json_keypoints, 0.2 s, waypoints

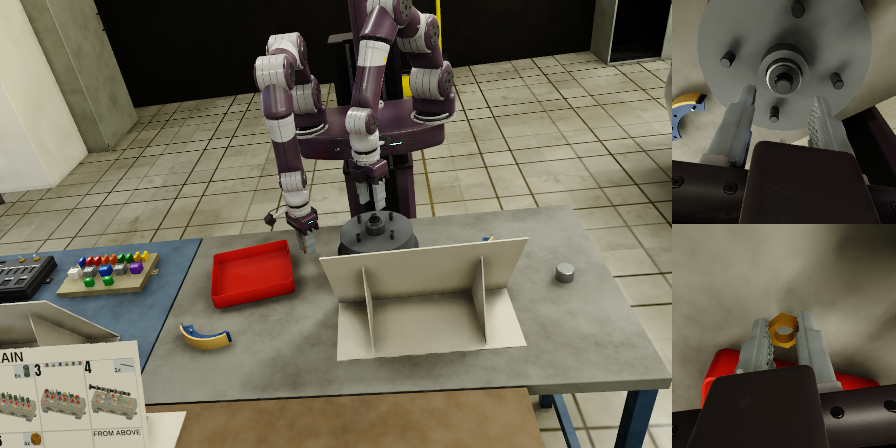R 333 -202 900, 0 0 -100, 76 65 0, 23. L 369 3 1057, 0 0 -100, -68 -73 0, 46. Base. Camera 1538 94 1773, -82 -14 -55, -7 99 -15
{"right": {"points": [332.2, -201.7, 1019.9, 316.3, -215.9, 899.9, 349.0, -188.0, 899.9]}, "left": {"points": [368.4, 2.7, 1177.1, 346.0, -21.2, 1057.1, 391.0, 27.0, 1057.2]}, "base": [0.0, 0.0, 0.000]}

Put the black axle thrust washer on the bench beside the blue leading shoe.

{"right": {"points": [330.6, -200.6, 1011.6, 323.5, -207.3, 891.6, 338.7, -194.3, 891.6]}, "left": {"points": [368.1, 2.9, 1167.9, 345.7, -20.9, 1047.9, 390.7, 27.2, 1048.0]}, "base": [0.0, 0.2, 0.000]}
